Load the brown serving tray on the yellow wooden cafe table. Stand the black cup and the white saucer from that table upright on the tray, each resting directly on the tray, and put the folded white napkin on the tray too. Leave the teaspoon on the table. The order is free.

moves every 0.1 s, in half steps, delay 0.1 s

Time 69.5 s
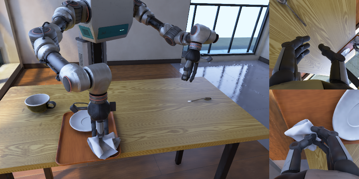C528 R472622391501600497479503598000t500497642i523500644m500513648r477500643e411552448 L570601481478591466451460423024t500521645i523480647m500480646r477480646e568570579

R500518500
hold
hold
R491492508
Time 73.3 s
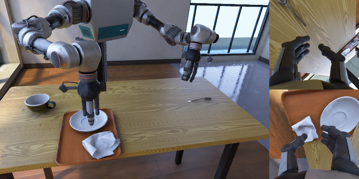C528 R462605398501600496479504598044t500469645i523530646m500530646r477530647e397545449 L570601481478591466451459423024t500521645i523480647m500480646r477480646e568570579

R413504554502498500500t500480500i500519500m500519500r500519500
R412504556504498501500t500480500i500519500m500519500r500519500
R410504558t500480500i500519500m500519500r500519500
R410504558t500479499i500515500m500515500r500518500
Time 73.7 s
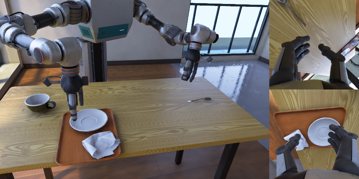C528 R444606410500600497479503598087t500448646i523552647m500552647r477552647e376543455 L570601481478591466451459423024t500521645i523480647m500480646r477480646e568570579

R410504556t500482500i500517500m500517500r500519500
R410504556i500510500m500510500
R410504556504500501500i500508500m500508500
R410504556t500495499i500504500m500504500
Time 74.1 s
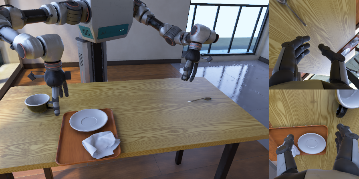C528 R424607423500600497479503598125t500428646i523571647m500571647r477574647e356536466 L570601481478591466451459423024t500521645i523480647m500480646r477480646e568570579

R410504556504500499500e431462568
R410504558
R414504556
R421504550502500502500
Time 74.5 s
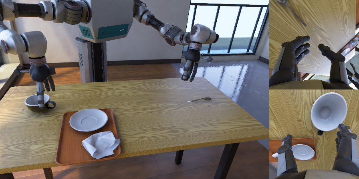C528 R404608436501600499479501598126t500424645i523574647m500574647r477574647e341527482 L570601481478591466451459423024t500521645i523480647m500480646r477480646e568570579

R439502538
R460500525e479486537
R480502512e490498519
R495500503502500500500
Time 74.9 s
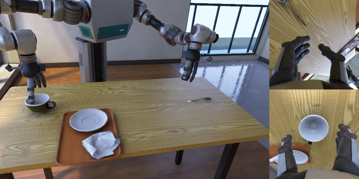C528 R393608444500600499479501598126t500424645i523574647m500574647r477574647e334521494 L570601481478591466451459423024t500521645i523480647m500480646r477480646e568570579

hold
hold
hold
R500516498
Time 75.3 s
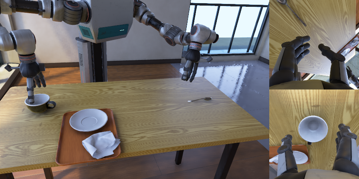C528 R392608444500600500479500598126t500424645i523574647m500574647r477574647e333521495 L570601481478591466451460423024t500521645i523480647m500480646r477480646e568570579

R501532496
R501540496
R502542498
R500534500
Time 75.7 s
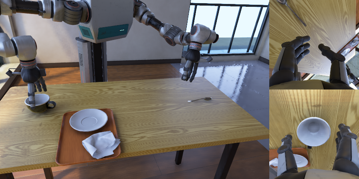C528 R392615443500600500479500598126t500424645i523574647m500574647r477574647e334522492 L570601481478591466451460423024t500521645i523480647m500480646r477480646e568570579

R498524502
R500512502
hold
hold
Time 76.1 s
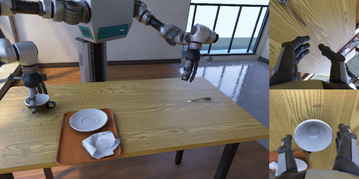C528 R392619443500600500479500598126t500424645i523574647m500574647r477574647e335523490 L570601481478591466451460423024t500521645i523480647m500480646r477480646e568570579

Rt500503501i500497500m500497500r500497500
Rt500509501i500491500m500491500r500491500
Rt500512500i500489499m500489499r500488499
Rt500511499i500490499m500490499r500490499
Rt500508499i500490499m500489499r500490499
Rt500507500i500488500m500488500r500489500
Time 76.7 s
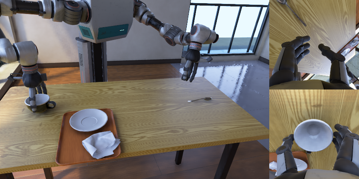C528 R392619443500600500479500598110t500435645i523562647m500562647r477562647e335523490 L570601481478591466451460423024t500521645i523480647m500480646r477480646e568570579

Rt500506500i500488500m500487500r500488500
Rt500506500i500494500m500494500r500495500
Rt500498500i500495500m500500501r500495500
Rt500501500i500499500m500497500r500499500
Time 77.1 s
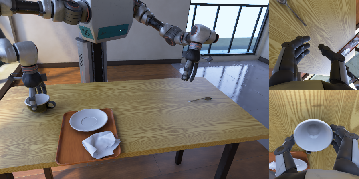C528 R392619443500600500479500598096t500440645i523550646m500554646r477550647e335523490 L570601481478591466451460423024t500521645i523480647m500480646r477480646e568570579

Rt500509502i500495501m500492501r500495501
Rt500518501i500493500m500488500r500493500
Rt500519501i500492500r500492500
Rt500521501i500489500m500485500r500488500
R500500500i500488500m500484500
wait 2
R500488500
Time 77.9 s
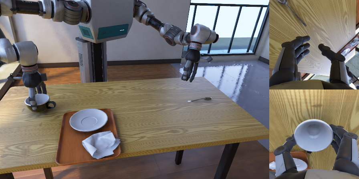C528 R392619443500600500479500598095t500441645i523548647m500554646r477549647e336523490 L570601481478591466451460423024t500521645i523480647m500480646r477480646e568570579

R500474500
R503456495500502500500
R512440487500504500500e495498507
R530442467500506500500e510514481
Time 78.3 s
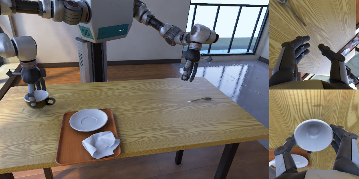C528 R393612442500600500480500598095t500441645i523548647m500554646r477549647e335522491 L570601481478591466451460423024t500521645i523480647m500480646r477480646e568570579

R549456444500510500500e529522453
R563476431500512500500e543530435
R566494426500512500500e552540429
R568498426498512500500
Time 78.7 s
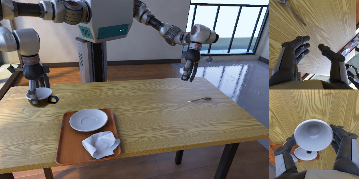C528 R404605430500600501487499599095t500441645i523548647m500554646r477549647e340526483 L570601481478592466451460423024t500521645i523480647m500480646r477480646e568570579

R568498426498512500500
R566500426498512500500
R568500426498512500500
R568500426498512500500
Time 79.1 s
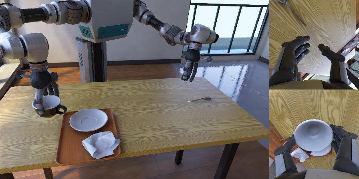C528 R418604413500600501497499600095t500441645i523548647m500554646r477549647e354535468 L570601481478592466451460423024t500521645i523480647m500480646r477480646e568570579

R567498424498510500500
R567498424498510500500
R568498426498512500500
R566500426496512501500
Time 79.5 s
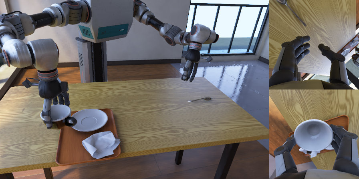C528 R433605397500600502505498600095t500441645i523548647m500554646r477549647e373542456 L570601481478592466451460423024t500521645i523480647m500480646r477480646e568570579

R566502426496512501500
R561510432496512501500
R551522442496510501500
R529530465496506501500
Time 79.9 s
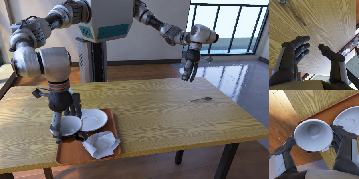C528 R447607381500600501514499599095t500441645i523548647m500554646r477549647e396546449 L570601481478592466451460423024t500521645i523480647m500480646r477480646e568570579

R509530486496504501500
R499518496
hold
hold
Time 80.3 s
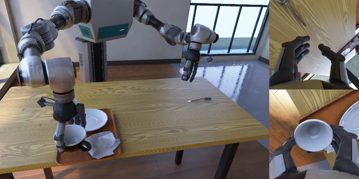C528 R449612378500600500517500599095t500441645i523548647m500554646r477549647e405548448 L570601481478591466451460423024t500521645i523480647m500480646r477480646e568570579

hold
R499516496
R497530495
R499530496
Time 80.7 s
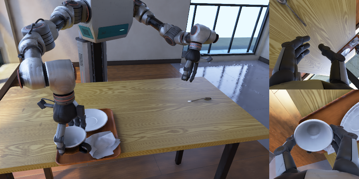C528 R449614378500600500517500599095t500441645i523548647m500554646r477549647e406548448 L570601481478591466451460423024t500521645i523480647m500480646r477480646e568570579

R499520496
R500508498
hold
hold
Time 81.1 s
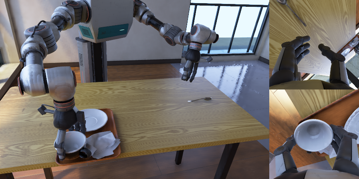C528 R449618377500600500517500599095t500441645i523548647m500554646r477549647e408550448 L570601481478591466451460423024t500521645i523480647m500480646r477480646e568570579

hold
R500500500t500510501i500494500m500492500r500494500
Rt500499500i500499500m500500501r500500501
Ri500501500m500501500r500501500
Rt500499500i500502500m500502500r500502500
Rt500499500i500502500m500502500r500502500
Rt500498500i500503500m500503500r500503500
Rt500493500i500512500m500507500r500510500
Rt500486499i500514500m500511500r500514500
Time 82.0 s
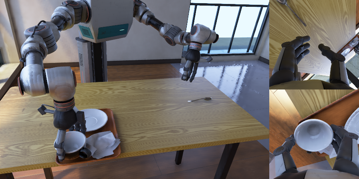C528 R449618377500600500517500599101t500438645i523551647m500557647r477552647e408550448 L570601481478591466451460423024t500521645i523480647m500480646r477480646e568570579

Rt500490500i500513500r500513500
Rt500497500i500508499r500508499
hold
Rt500503500
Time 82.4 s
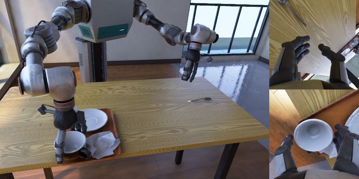C528 R449618377500600500517500599123t500427645i523566647m500568646r477567647e408550448 L570601481478591466451460423024t500521645i523480647m500480646r477480646e568570579

Ri500501500
hold
R500492500
R500474500
R500450500
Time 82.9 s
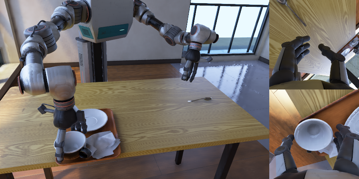C528 R449617377500600500517500599120t500431645i523568646m500568646r477568646e407550448 L570601481478591466451460423024t500521645i523480647m500480646r477480646e568570579

R498426502
R498412517
R495408534
R493416551
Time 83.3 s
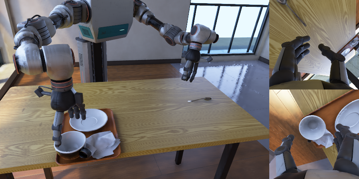C528 R449600379500600499517501599120t500431645i523568646m500568646r477568646e403544448 L570601481478591466451460423024t500521645i523480647m500480646r477480646e568570579

R491430563502500500500
R493446561
R496462546
R498480527
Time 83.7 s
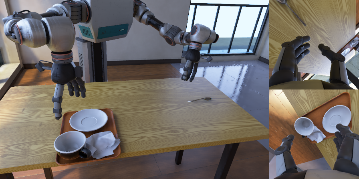C528 R447586392500600499517501599120t500431645i523568646m500568646r477568646e390539450 L570601481478591466451459423024t500521645i523480647m500480646r477480646e568570579

R498494511
hold
hold
hold
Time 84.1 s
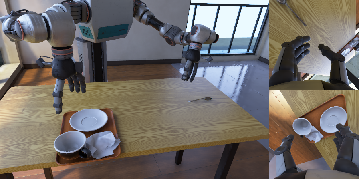C528 R447584394500600500517500599120t500431645i523568646m500568646r477568646e387539451 L570601481478591466451460423024t500521645i523480647m500480646r477480646e568570579

hold
hold
hold
hold
